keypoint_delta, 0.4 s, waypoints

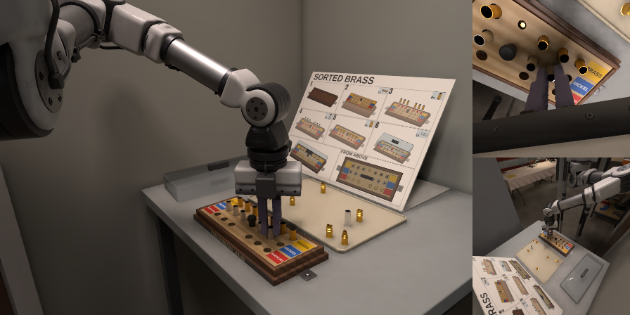R 42 327 571, 0 100 0, 98 0 -21, 10. Base. Camera 374, -2 32 95, 100 6 0

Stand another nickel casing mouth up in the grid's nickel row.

R500502500485499503514499497 B500500500
